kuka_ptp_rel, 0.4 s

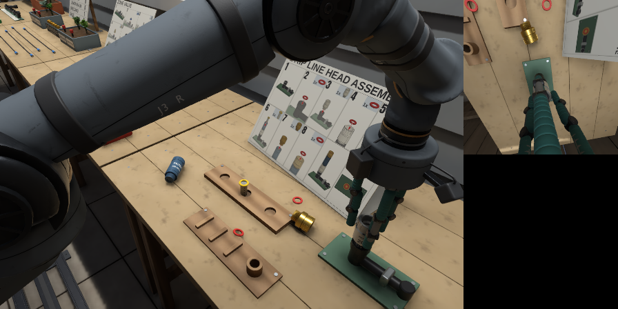R joints 76 -44 62 64 -17 65 -158, 498 -411 106, -1 1 -100, 95 31 0, 47. Torso joints 824. Base. Camera 45 -420 557, 67 46 -59, 55 -83 -2

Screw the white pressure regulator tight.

PTP_REL {A1 0.01, A2 -0.01, A3 -0.01, A4 0.02, A5 0.02, A6 -0.01, A7 -0.22}
GRIP(32.0)
